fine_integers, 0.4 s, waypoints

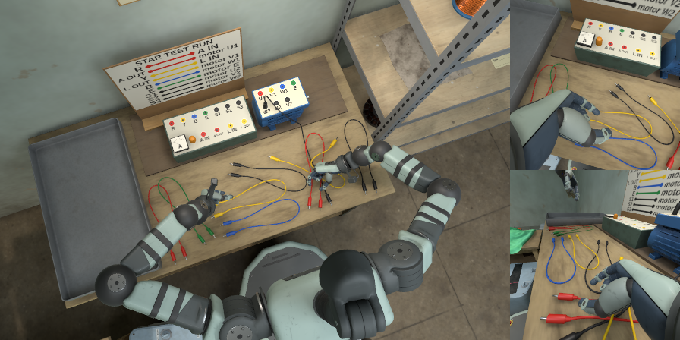R 382 -162 871, -51 48 -72, 70 71 -3, 17, tips 12 19 104, 12 60 105, 5 37 62, -9 34 55. L 425 149 1011, -7 -76 -65, -57 -51 65, 17, tips 12 -19 105, 13 -60 105, 6 -37 63, -9 -34 56. Base. Camera 180 129 2268, 23 -7 -97, -32 -95 0
38237,-16185,87098,-9186,-22113,-3384,1727,1232,1870,10416,1246,6045,10521,537,3668,6246,-871,3363,5538,42534,14948,101147,21774,-7185,2413,1714,1225,-1861,10460,1260,-6006,10518,555,-3664,6251,-871,-3376,5571,0,0,0

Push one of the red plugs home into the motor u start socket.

37509,-15222,85925,-6056,-23021,-2460,1681,1215,1857,10414,1234,6039,10516,530,3601,6218,-873,3362,5548,42517,14965,101161,21770,-7187,2415,1727,1213,-1879,10489,1290,-6073,10488,548,-3724,6266,-790,-3372,5510,39,37,-5
